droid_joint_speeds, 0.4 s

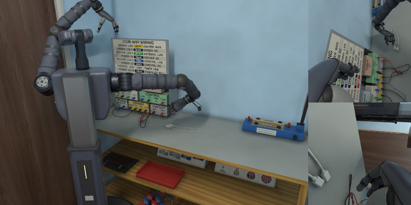R joints 71 79 -108 59 -24 92 -16, 393 -507 867, 53 55 -64, -75 66 -4, 16, tips 15 25 124, 15 69 125, 6 43 74, -10 40 66, -21 40 60. L joints 143 -3 -85 42 -46 96 156, 423 -94 1450, 15 16 -97, -13 98 15, 96, tips 15 12 123, 21 -106 124, 4 -106 125, -13 -107 122, -28 -104 102. Torso joints 701. Base. Camera -1350 -373 1599, 94 -1 -35, -2 -100 -3

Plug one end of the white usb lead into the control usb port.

[-0.14, -0.23, -0.06, -0.35, -0.05, 0.19, -0.15, 0.83, 0.000, 0.000, 0.000, 0.000, 0.000, 0.000, 0.000, 0.000, 0.000, 0.000, 0.000, 0.000, 0.000, 0.000, 0.000, 0.00, 0.00, 0.00, 0.01, 0.00, 0.00, 0.01, 0.00, 0.000, 0.000, 0.000, 0.000, 0.000, 0.000, 0.000, 0.000, 0.000, 0.000, 0.000, 0.000, 0.000, 0.000, 0.000, 0.000, 0.000, 0.000, 0.000]
